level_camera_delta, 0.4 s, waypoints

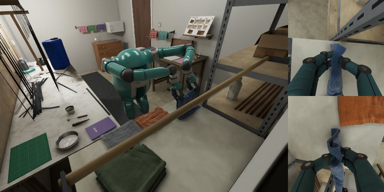R 240 569 816, 29 95 -13, -56 28 78, 0, tips 0 -8 143, 12 7 147, -12 7 145. L 391 569 929, 40 92 -2, 56 -27 -78, 0, tips 0 9 143, 12 -8 145, -12 -7 146. Base. Camera 1554, -3 54 84, 100 5 0

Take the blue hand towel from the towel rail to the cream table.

R436587591501502510500t500517491i500482490m500485492 L434587591494505518500t500483490i500515493m500518491 B500500500
